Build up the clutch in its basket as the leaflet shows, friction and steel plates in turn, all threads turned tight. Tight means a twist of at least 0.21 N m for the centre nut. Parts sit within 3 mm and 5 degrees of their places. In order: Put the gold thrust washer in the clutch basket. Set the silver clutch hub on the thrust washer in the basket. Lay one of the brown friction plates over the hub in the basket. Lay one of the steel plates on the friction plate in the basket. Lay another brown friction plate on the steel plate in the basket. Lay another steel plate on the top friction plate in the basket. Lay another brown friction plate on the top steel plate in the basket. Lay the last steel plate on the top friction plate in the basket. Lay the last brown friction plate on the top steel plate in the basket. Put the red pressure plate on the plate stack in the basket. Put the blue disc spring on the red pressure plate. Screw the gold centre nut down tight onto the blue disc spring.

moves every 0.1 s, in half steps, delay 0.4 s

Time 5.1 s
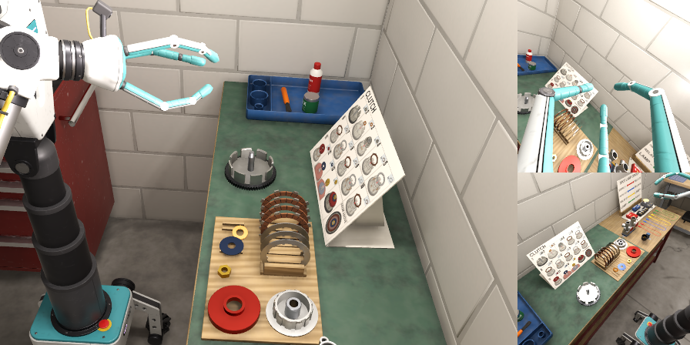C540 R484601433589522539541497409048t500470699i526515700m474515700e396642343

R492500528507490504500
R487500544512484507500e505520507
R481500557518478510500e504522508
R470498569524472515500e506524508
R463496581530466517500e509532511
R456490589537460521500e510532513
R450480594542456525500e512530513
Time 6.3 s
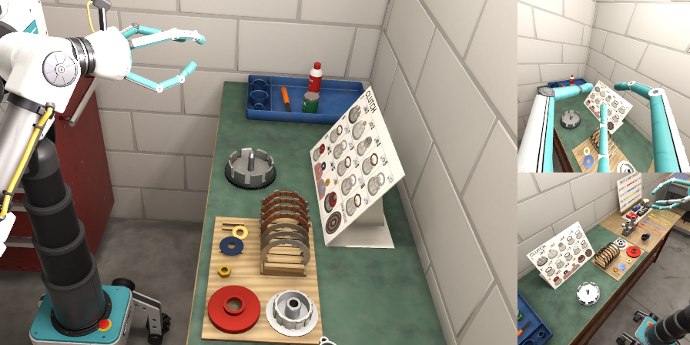C540 R474600456569520570564528429048t500470699i526515700m474515700e399644345

R507420532571468539500e520534520
R545428512573478546500e519534521
R589450497573490556500e519534521
R631486485567502567500e518534523
R666536483559514576500e516532521
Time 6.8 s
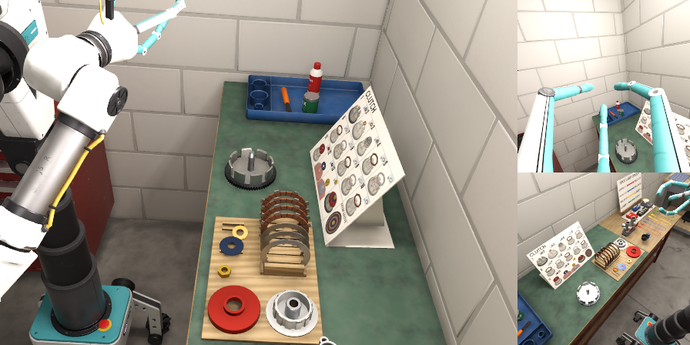C540 R461586473537494593571566476048t500470699i526515700m474515700e403648347

R688594485548522585500e514530517
R692660492534530594500e514528520
R679712499520532600500e514526520
R651750507509532607500e519520518
R616764514502528609500e527514520
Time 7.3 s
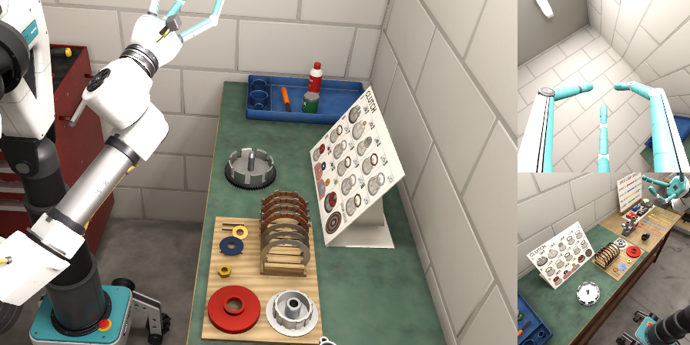C540 R482576471541462583536590523048t500470699i526515700m474515700e409653351

R584756516501526608500e537506521
R554734514502524606500e546496523
R531702513502524603500e556486524
R511668512503526599500e563478527
R497638510501526595500e568470528
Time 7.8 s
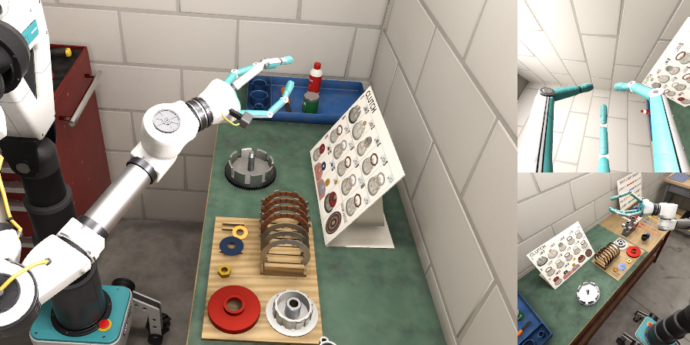C540 R523624469576496565472588539048t500470699i526515700m474515700e415659357

R482614509501528589500e566464530
R471590507497526584500e565460529
R459570505494526579500e561458527
R452552501490524570500e556456526
R446538502488522563500e550456524
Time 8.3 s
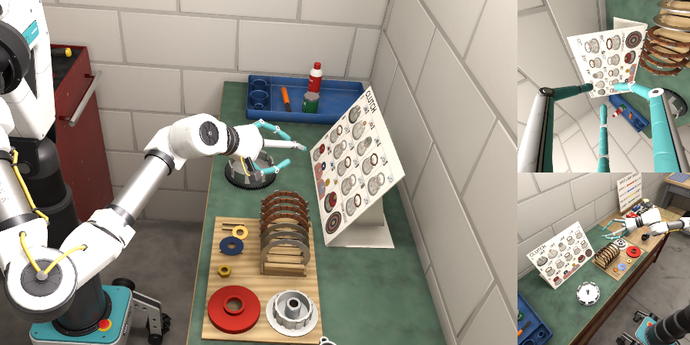C540 R530672470568552552427544551048t500470699i526515700m474515700e427657363

R444528498486518557500e545460525
R444516498486516551500e539464522
R449508496484512544500e534462518
R453502497485510537500
R460498495487508531500
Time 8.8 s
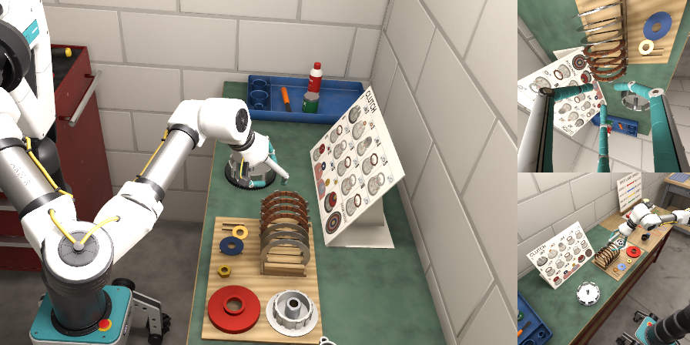C540 R522690470540582541424505565048t500470699i526515700m474515700e440649370

R466496497491506524500
R474494497491504516500e512484507
R483494499494502510500e507484501
R490496499
hold
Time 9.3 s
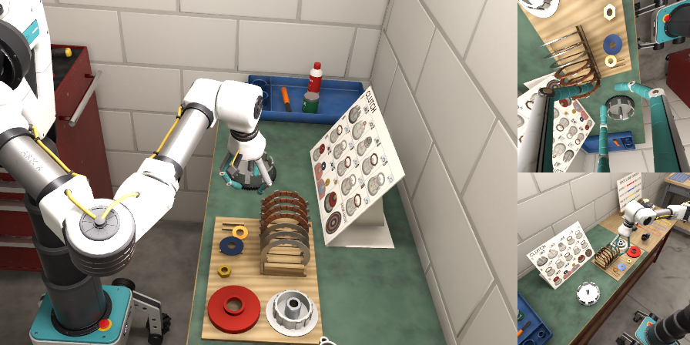C540 R508694468510596527434486574048t500470699i526515700m474515700e448642375

hold
hold
hold
hold
R496496505
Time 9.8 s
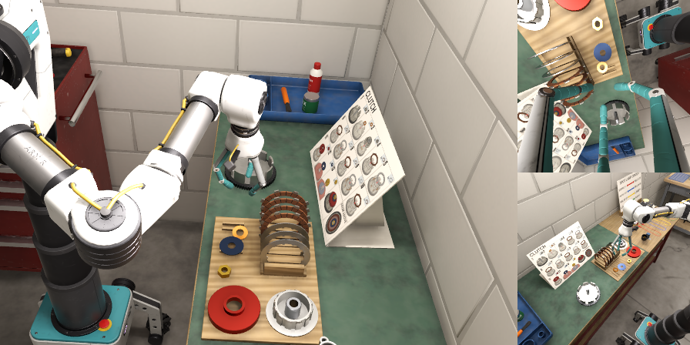C540 R504694467502597524437483576048t500470699i526515700m474515700e450639376

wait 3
R497522503
R499550502
R497586500
R498606499
R497620500
R496618502
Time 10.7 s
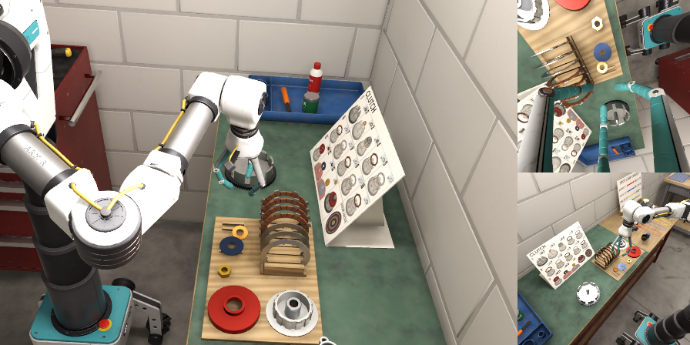C540 R503696467502597523437483575048t500470699i526515700m474515700e450640376

R497602503
R498576506
R499544504
R497518503
hold
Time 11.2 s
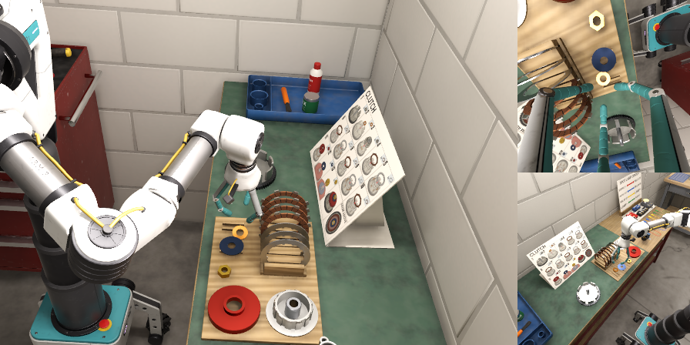C540 R503718467502597524437483575048t500470699i526515700m474515700e446650377

hold
hold
R498514506
R496530507
R497544510
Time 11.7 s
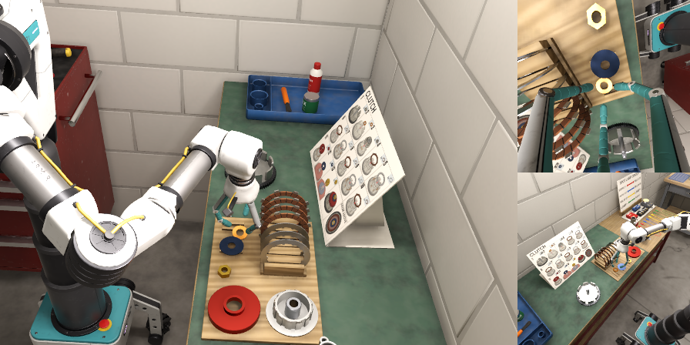C540 R503728467502597524437483575048t500470699i526515700m474515700e445655378

R495546512
R497540510
R498530509
R499516507
R499506504500502500500
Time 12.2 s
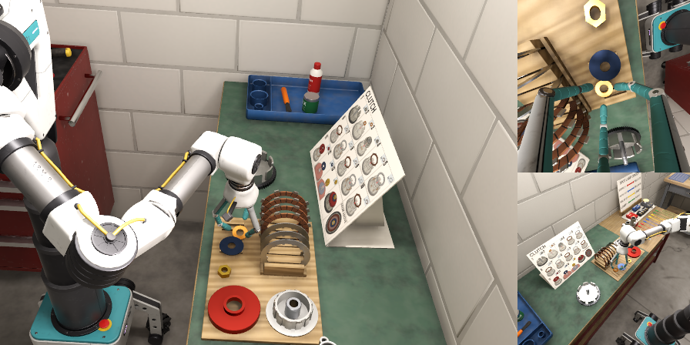C540 R503734468502597524437483576048t500470699i526515700m474515700e444657379

R497500503
hold
hold
hold
hold
